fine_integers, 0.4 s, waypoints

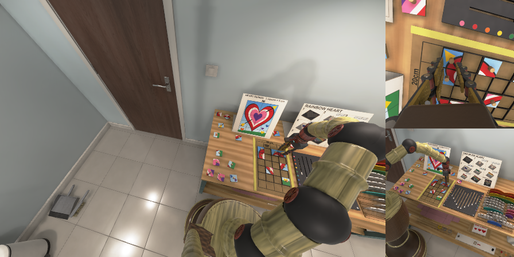R 641 -257 42, 0 1 -100, -92 -40 0, 27. Base. Camera 47 212 906, 52 21 -83, 36 -93 0
64147,-25668,4236,-26228,17250,117,2657,0,0,0

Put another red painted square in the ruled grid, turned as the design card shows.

65046,-13075,5607,-29191,11553,148,2658,-2,4,-3
